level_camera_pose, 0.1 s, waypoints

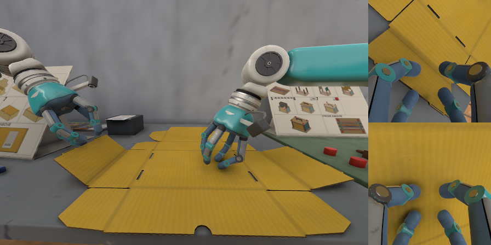R 69 142 267, -41 91 2, -64 -30 71, 32, tips 0 -23 122, 23 0 123, 0 22 123, -24 0 123. L -219 84 273, 63 78 0, 78 -63 -1, 37, tips 0 23 123, 22 0 123, 0 -28 123, -23 0 123. Base. Head 0 12. Camera 163, 0 20 98, 100 0 0
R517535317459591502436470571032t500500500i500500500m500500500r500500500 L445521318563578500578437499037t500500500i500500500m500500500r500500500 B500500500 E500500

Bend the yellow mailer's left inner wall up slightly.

R518539316459591500435471571048t500483504r484500504 L449521318564577500577436499020m500517496 E501501
